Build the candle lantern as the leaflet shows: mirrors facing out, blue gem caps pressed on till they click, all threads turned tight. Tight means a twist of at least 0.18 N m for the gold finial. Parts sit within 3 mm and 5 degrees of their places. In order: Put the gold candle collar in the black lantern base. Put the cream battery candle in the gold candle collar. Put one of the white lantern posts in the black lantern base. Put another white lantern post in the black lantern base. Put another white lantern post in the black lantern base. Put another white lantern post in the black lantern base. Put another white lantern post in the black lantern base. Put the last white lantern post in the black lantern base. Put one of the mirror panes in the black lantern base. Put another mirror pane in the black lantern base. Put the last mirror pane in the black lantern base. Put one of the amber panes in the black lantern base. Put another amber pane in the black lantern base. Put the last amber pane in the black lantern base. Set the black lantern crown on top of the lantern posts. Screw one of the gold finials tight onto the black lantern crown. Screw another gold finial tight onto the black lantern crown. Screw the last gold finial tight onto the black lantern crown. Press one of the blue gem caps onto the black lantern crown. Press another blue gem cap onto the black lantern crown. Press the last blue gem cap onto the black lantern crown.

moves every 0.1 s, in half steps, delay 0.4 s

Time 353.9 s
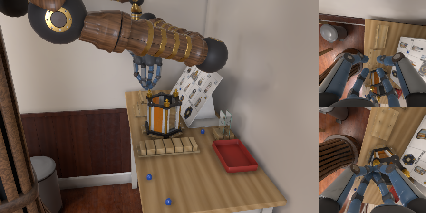C526 R484618543500600500596500472005t500488679i514500679m500512679r488500680e535556452 L466600616500600500548500588039t500529679i529500679m500471679r471500678e362518616

R501498498t500505497i493500496m500491496r509500496
Rt500506497i492500496
R499498498502500499500
hold
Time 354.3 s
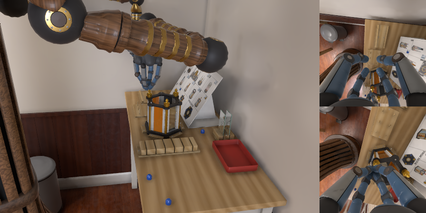C526 R484618543500600500596500472003t500489681i512500681m500512681r488500681e535556452 L466600616500600500548500588039t500529679i529500679m500471679r471500678e362518616

R499498496t500505497r508500496
Rm500492496
hold
Ri493499496
